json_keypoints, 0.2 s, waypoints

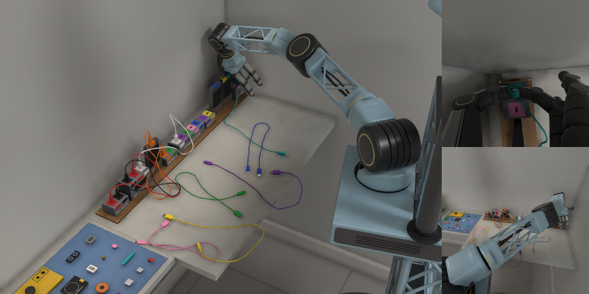R 689 -766 893, -13 -39 -91, -92 38 -3, 3, tips 0 -14 156, 30 94 177, 0 12 159, -30 94 176. Base. Camera 116 1434 2290, 22 -76 -61, -96 -27 -2
{"arm": {"points": [704.6, -719.6, 1002.4, 699.9, -770.3, 893.1, 678.3, -761.4, 892.4], "thumb": [0.0, -14.4, 156.1], "index": [30.3, 94.3, 176.7], "middle": [0.0, 12.2, 159.0], "ring": [-30.3, 94.2, 176.2]}, "base": [0.0, 0.0, 0.000]}

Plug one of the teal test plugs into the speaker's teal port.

{"arm": {"points": [704.3, -720.2, 997.2, 698.1, -770.2, 887.8, 679.6, -762.6, 887.2], "thumb": [0.0, 5.3, 143.8], "index": [30.3, 94.2, 176.8], "middle": [0.0, -21.2, 134.9], "ring": [-30.3, 94.3, 176.1]}, "base": [0.5, 0.0, 0.000]}
